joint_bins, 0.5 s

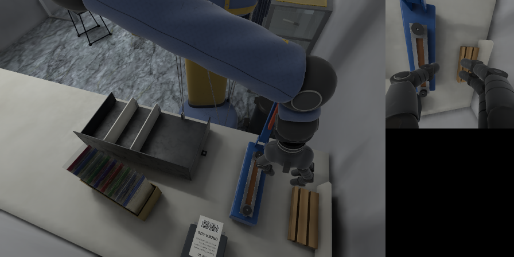R joints 94 8 -109 82 -59 5 96, 830 168 166, 7 21 -97, 34 91 22, 44, tips 0 -34 176, 15 33 178, -15 32 178. Torso joints 831. Base. Camera 1030 -84 756, -54 -3 -84, 2 100 -5

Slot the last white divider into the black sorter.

114 92 126 66 141 139 111 74 128 128 128 128 128 128 128 128 128 128 128 128 128
